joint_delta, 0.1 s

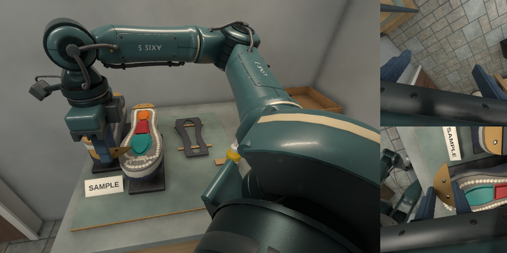R joints 108 55 -91 119 -74 96 23, 379 -207 196, 0 1 -100, 67 -75 -1, 30. L joints -35 135 47 93 126 -90 34, 451 284 292, 0 0 -100, 0 100 0, 110. Torso joints 379. Base. Head -56 37. Camera 78 -72 471, 45 -66 -60, -83 -56 0

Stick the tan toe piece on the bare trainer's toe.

R506596510565505526468498 B500500500 E500500
